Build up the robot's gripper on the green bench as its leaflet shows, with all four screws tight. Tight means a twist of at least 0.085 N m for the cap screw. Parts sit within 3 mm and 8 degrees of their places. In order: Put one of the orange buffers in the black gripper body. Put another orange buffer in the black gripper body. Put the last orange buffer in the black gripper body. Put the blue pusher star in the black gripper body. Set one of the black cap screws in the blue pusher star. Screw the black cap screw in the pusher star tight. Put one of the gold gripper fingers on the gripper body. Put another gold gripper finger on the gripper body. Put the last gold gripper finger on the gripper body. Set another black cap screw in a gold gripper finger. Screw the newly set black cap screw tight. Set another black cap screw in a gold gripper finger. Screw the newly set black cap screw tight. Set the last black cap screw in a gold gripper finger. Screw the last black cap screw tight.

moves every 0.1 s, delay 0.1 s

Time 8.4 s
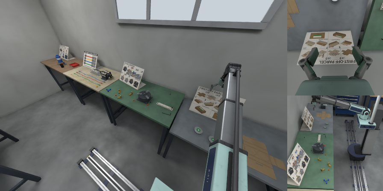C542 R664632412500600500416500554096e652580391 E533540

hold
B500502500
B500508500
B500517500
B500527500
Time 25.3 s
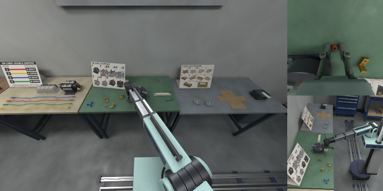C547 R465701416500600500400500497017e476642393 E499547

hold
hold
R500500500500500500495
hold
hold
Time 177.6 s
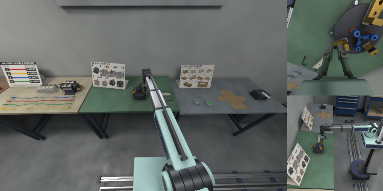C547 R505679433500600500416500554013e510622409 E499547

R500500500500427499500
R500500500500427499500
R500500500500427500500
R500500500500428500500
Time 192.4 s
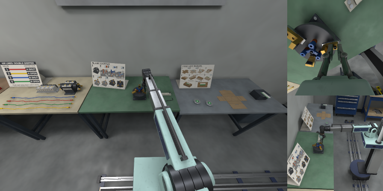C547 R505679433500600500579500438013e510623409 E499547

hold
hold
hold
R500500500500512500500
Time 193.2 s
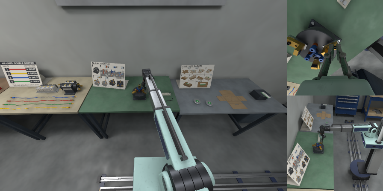C547 R505679433500600500556500417008e510623409 E499547

R500500500500567500500
R500500500500567500500
R500500500500567500500
R500500500500567500500
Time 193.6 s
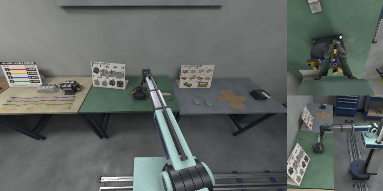C547 R505679433500600500480500402008e510623409 E499547

R500500500500567500500
R500500500500567500500
R500500500500567500500
R500500500500567500500
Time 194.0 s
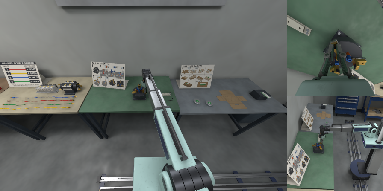C547 R505679433500600500411500455008e510623409 E499547

R500500500500567500500
R500500500500567500500
R500500500500567500500
R500500500500567500500
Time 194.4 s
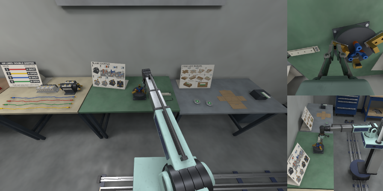C547 R505680433500600500406500533008e510623409 E499547

R500500500500567500500
R500500500501567500500
R500500500501567500500
R500500500501556500500
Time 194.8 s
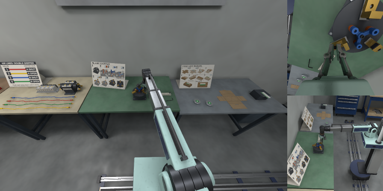C547 R505680433500600500449500586008e510623409 E499547

R500500500500534500500
hold
R500500500500504500500
hold
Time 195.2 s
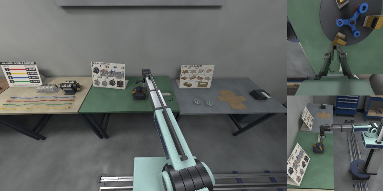C547 R505680433500600500496500600008e510623409 E499547

hold
hold
R500500500500500500510
R500500500500500500505
hold
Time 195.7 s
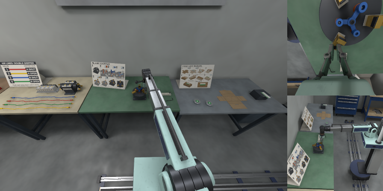C547 R505680433500600500497500600008e510623409 E499547

hold
hold
hold
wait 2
R500492500
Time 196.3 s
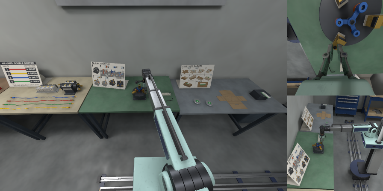C547 R505680433500600500497500600013e510623409 E499547

R502484500
R509475502500499500500
R519472504500497500500
R537481509500491500500
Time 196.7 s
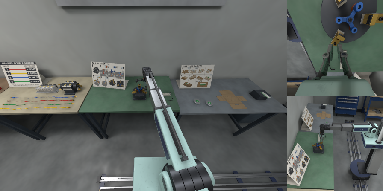C547 R507674434500600500496500600013e511619409 E499547

R553494512500485500509
R564509515500479500500
R566516516500476500500
R566520516500473500500
